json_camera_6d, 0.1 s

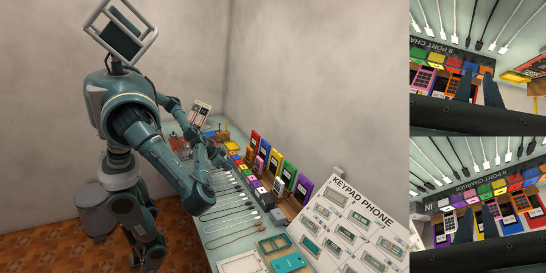R 113 138 1041, 65 51 56, -25 -56 79, 16. L 66 97 1200, 64 51 58, -38 -45 81, 20. Base. Camera 1584, 3 -86 -51
{"right": {"position": [0.113, 0.138, 1.041], "rotation": [-0.718, 0.655, 0.235, -0.248, -0.556, 0.793], "gripper": 0.016}, "left": {"position": [0.066, 0.097, 1.200], "rotation": [-0.669, 0.737, 0.098, -0.376, -0.448, 0.811], "gripper": 0.020}, "base": [0.000, 0.000, 0.000]}

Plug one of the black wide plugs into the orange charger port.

{"right": {"position": [0.112, 0.133, 1.049], "rotation": [-0.686, 0.713, 0.147, -0.325, -0.480, 0.815], "gripper": 0.016}, "left": {"position": [0.072, 0.121, 1.215], "rotation": [-0.689, 0.711, 0.141, -0.336, -0.486, 0.807], "gripper": 0.020}, "base": [0.000, 0.000, 0.000]}
